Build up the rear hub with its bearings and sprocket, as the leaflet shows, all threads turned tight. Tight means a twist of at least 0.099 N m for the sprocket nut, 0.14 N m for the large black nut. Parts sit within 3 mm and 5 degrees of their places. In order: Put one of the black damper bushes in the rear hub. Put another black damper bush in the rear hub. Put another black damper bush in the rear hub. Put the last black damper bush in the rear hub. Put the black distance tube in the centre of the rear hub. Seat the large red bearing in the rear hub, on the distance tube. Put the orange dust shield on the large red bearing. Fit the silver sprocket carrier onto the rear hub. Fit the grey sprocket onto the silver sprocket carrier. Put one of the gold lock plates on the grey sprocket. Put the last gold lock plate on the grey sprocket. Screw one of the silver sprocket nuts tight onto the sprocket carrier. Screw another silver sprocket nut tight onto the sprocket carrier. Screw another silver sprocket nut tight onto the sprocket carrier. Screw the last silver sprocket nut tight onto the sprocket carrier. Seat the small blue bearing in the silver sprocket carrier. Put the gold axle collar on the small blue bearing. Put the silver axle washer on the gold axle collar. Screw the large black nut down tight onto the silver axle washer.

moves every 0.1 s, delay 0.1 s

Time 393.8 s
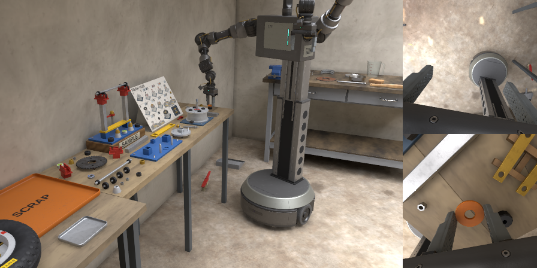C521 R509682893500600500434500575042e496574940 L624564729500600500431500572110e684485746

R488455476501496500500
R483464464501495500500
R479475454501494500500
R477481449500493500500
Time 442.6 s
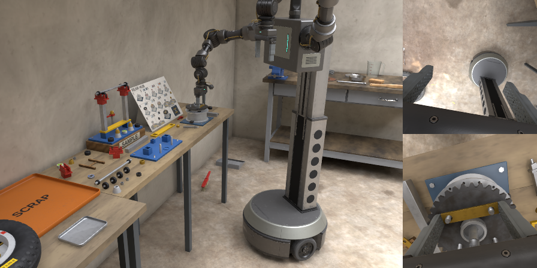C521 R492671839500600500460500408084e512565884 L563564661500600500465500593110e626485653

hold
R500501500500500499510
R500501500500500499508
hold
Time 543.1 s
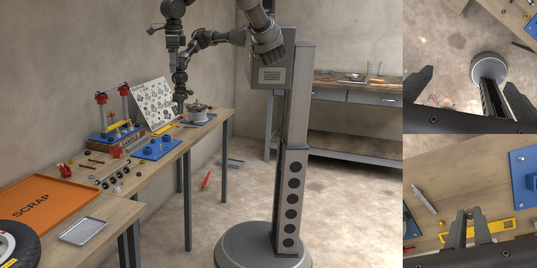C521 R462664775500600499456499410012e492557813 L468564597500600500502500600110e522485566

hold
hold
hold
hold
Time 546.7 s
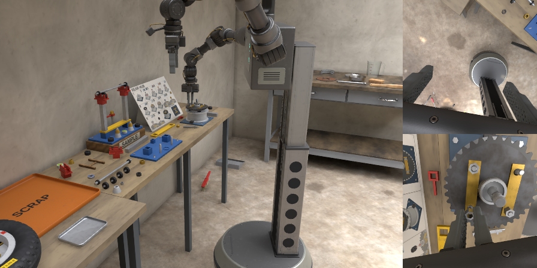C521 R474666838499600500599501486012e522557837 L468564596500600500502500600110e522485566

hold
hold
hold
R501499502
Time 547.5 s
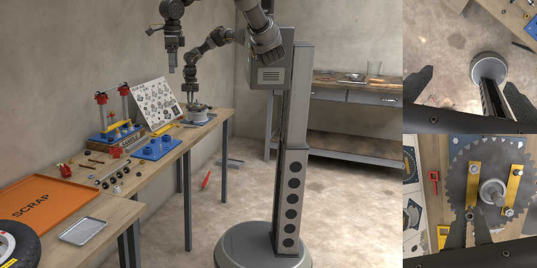C521 R474664838500600499599500486012e523555837 L467564596500600500502500600110e522485566

hold
hold
hold
R500500500
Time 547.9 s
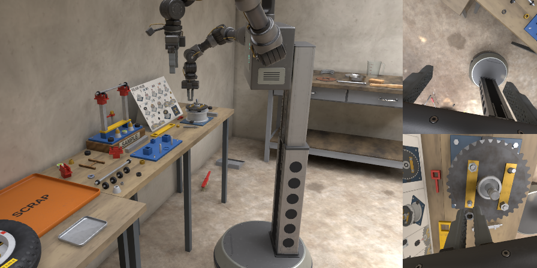C521 R475660838500600500599500486012e524554838 L467564596500600500502500600110e522485566

R500501500499499500500
R500506500498499500500
R500510501497500500500
R500512501497500500500
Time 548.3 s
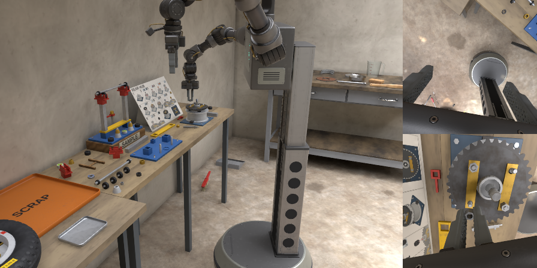C521 R475661838500600498599500487012e524554838 L468564596500600500502500600110e522485566

R499510501497500500500
R500508500
R500506499
R501506499
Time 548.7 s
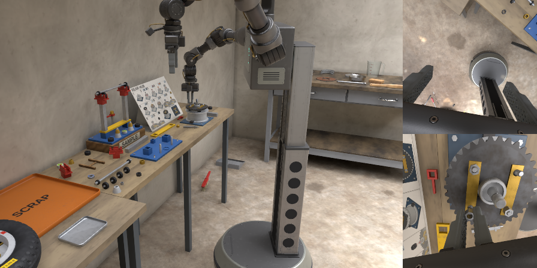C521 R474665838500600494599499486012e523557837 L467564596500600500502500600110e522485566

R501507500
R500508500
R499506500
hold
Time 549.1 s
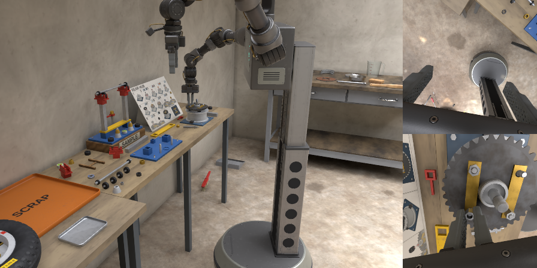C521 R475668838500600495599499486012e522558837 L467564596500600500502500600110e522485566

hold
hold
hold
R499501500500500500510
R499501500500500500508
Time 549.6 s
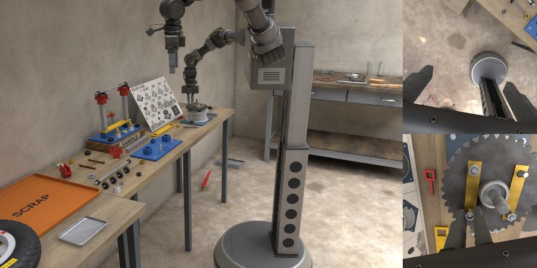C521 R475668838500600495599499486012e522559836 L468564596500600500502500600110e522485566

hold
hold
R501499500502500500500
R501497500505500500500
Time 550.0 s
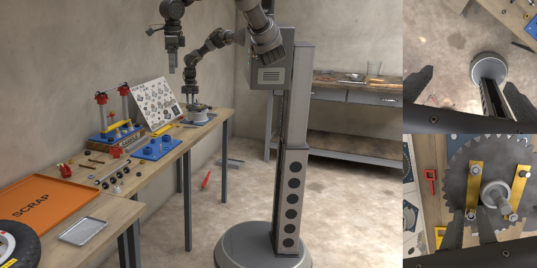C521 R474669838500600495599499486020e522559836 L467564596500600500502500600110e522485566

R501497500505500500480
hold
R500499500501500500500
hold
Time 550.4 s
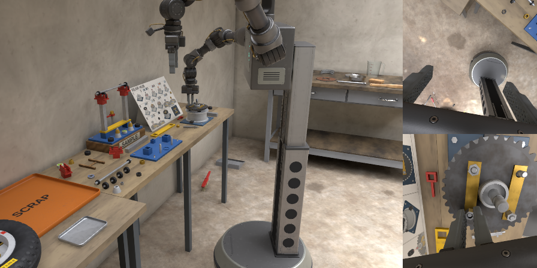C521 R475668838500600500599500486012e522558836 L467564596500600500502500600110e522485566

R500499500500512500500
R500499500500534500500
R500499500501552500500
R500499500500559500500
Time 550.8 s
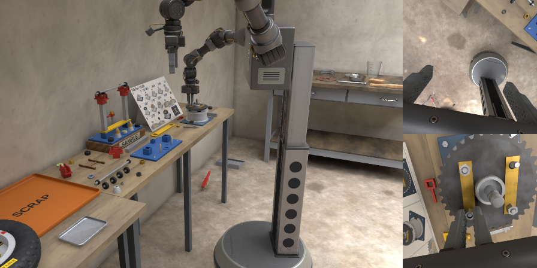C521 R475668838500600500592500460012e522559837 L467564596500600500502500600110e522485566

R500499500500560500500e502504501
R500499500500561500500
R500499500500561500500
R500499500500560500500
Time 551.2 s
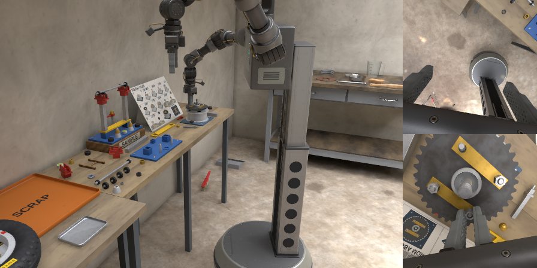C521 R475668838500600500535500406012e523561837 L467564596500600500502500600110e522485566

R500499500500560500500
R500499500500560500500
R500499500500561499500
R500499500500561499500
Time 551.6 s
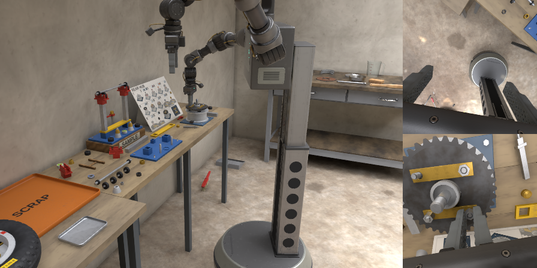C521 R475668838500600500458500409012e525563837 L467564596500600500502500600110e522485566

R500499500500561500500e500503500
R499499500500560500500
R499499500500560500500
R499499500500561500500
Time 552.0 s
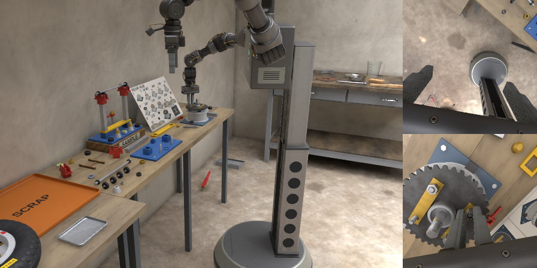C521 R475668838500600500405500468012e526565837 L467564596500600500502500600110e522485565

R500499500500560500500
R500499500500559500500
R500499500500560500500
R499499500500560500500
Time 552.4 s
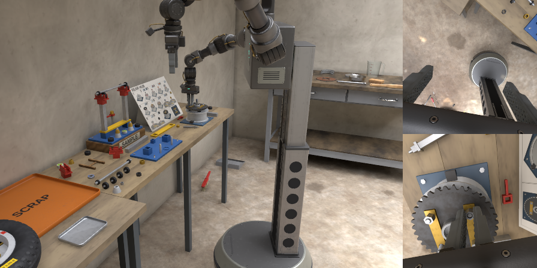C521 R475668838500600500411500546012e527568837 L467564596500600500502500600110e522485565

R499499500500560500500e500502500
R499499500500561500500
R499499500500561500500
R499499500500560500500
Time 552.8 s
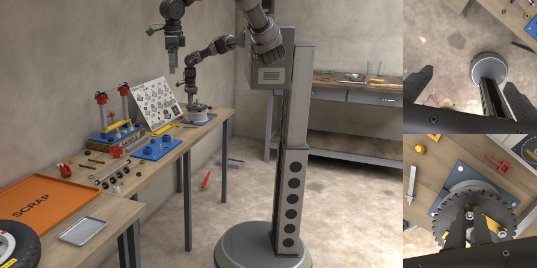C521 R475668838500600500472500596012e528569837 L467564596500600500502500600110e522485565

R499499500500561500500
R499499500500560500500
R499499500500561500500
R499499500500561500500e499504499
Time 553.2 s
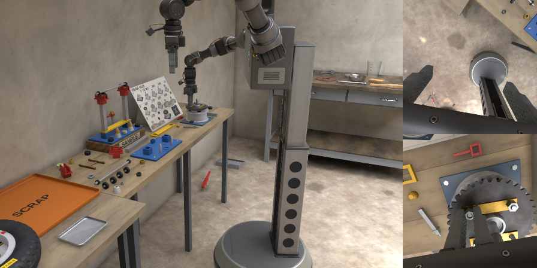C521 R475668838500600500549500587012e529572837 L467564596500600500502500600110e522485566

R499499500500548500500
R499499500500527500500
hold
hold
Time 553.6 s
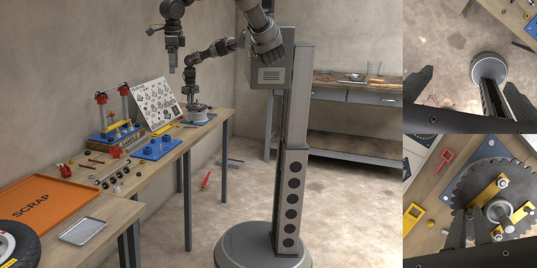C521 R475668838500600500587500549012e529573837 L467564596500600500502500600110e522485565

hold
R499499500500499500510
R499499500500499500508
hold
hold
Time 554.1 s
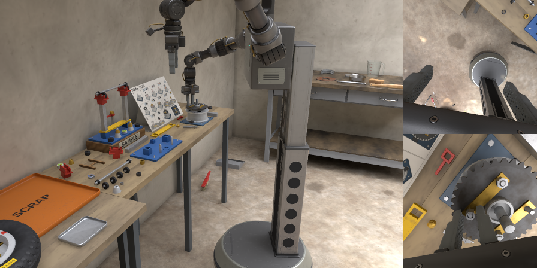C521 R474668838500600500587500549022e529573837 L467564596500600500502500600110e522485565

R501500500500488500500
R501500500500466500500
R501500500500448500500
R500500500500441500500
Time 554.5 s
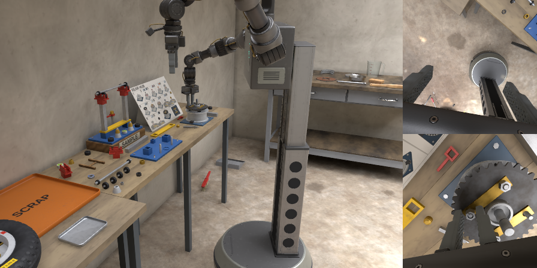C521 R475668838500600500577500564020e529573837 L467564596500600500502500600110e522485565

R500499500500441500500
R500499500500439500500e497492501
R500500499500439500500
R500500500500440500500
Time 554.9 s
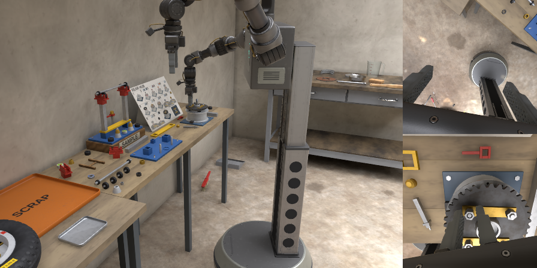C521 R475668838500600500509500600020e528571837 L467564596500600500502500600110e522485565

R500500500500440500500
R500500500500440500500
R500500500500439500500
R500500500500439500500
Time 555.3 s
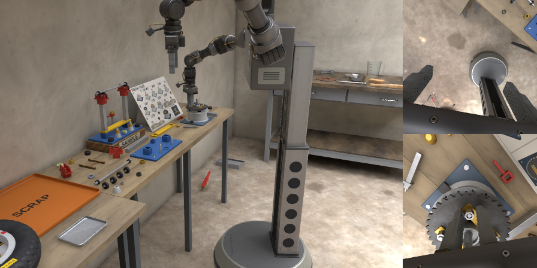C521 R475668838500600500435500576020e527569837 L467564596500600500502500600110e522485566

R500499500500439500500e496492500
R501500499500440500500
R500499499500439501500
R501500500500440500500
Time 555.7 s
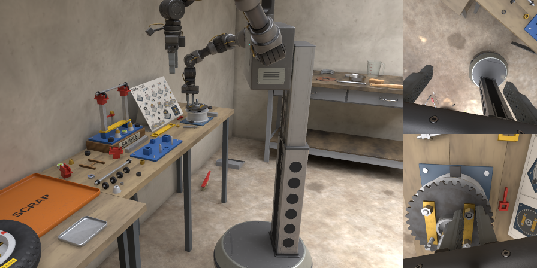C521 R474668838500600500400500505020e526566837 L467564596500600500502500600110e522485566

R500499501500440500500
R500500500500440500500
R500500500500440500500
R500500500500440500500e495492499
